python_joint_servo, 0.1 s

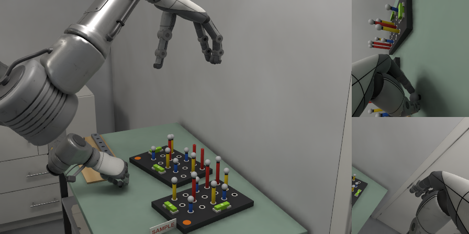R joints 65 91 -20 93 -91 96 -159, 538 -427 564, 0 0 -100, 100 0 0, 104, tips 9 -10 133, 25 112 135, 7 113 135, -11 113 131. L joints 46 33 -93 113 -8 -90 54, 532 80 21, 37 51 -78, -80 60 0, 9, tips 15 -32 134, 17 -65 135, 7 -48 69, -12 -46 62. Torso joints 832. Base. Camera 148 -1282 792, 37 86 -36, 92 -40 0
right.servo_j([1.128, 1.582, -0.344, 1.629, -1.587, 1.673, -2.776])
right.gripper.move(0.104)
right.move_thumb(0.009, -0.010, 0.133)
right.move_index(0.025, 0.112, 0.135)
right.move_middle(0.007, 0.113, 0.135)
right.move_ring(-0.011, 0.113, 0.131)
left.servo_j([0.797, 0.572, -1.629, 1.972, -0.139, -1.568, 0.948])
left.gripper.move(0.009)
left.move_thumb(0.015, -0.032, 0.134)
left.move_index(0.017, -0.065, 0.135)
left.move_middle(0.007, -0.048, 0.069)
left.move_ring(-0.012, -0.046, 0.062)
torso.move(0.832)
base.move(0.000, 0.000, 0.000)

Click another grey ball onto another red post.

left.servo_j([0.797, 0.573, -1.629, 1.972, -0.138, -1.566, 0.948])
left.gripper.move(0.011)
left.move_thumb(0.015, -0.029, 0.134)
left.move_index(0.016, -0.068, 0.135)
left.move_middle(0.007, -0.049, 0.070)
left.move_ring(-0.011, -0.046, 0.061)
